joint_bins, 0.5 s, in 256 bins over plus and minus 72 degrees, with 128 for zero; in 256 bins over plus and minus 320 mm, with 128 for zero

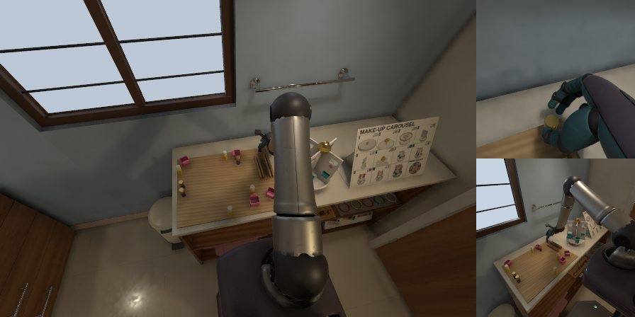R joints 12 64 -6 89 -17 -25 57, 690 -128 68, 38 33 -86, 75 -65 9, 27, tips 15 27 124, 24 70 125, 6 69 125, -10 40 65, -21 39 59. Torso joints 794. Base. Head -11 52. Camera 17 138 852, 60 -12 -79, -20 -98 0

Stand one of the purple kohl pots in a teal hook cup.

128 128 128 127 127 129 129 6 128 131 128 128 126 128 128 126 128 128 128 128 128 128 128 128 128 128 128 128 128
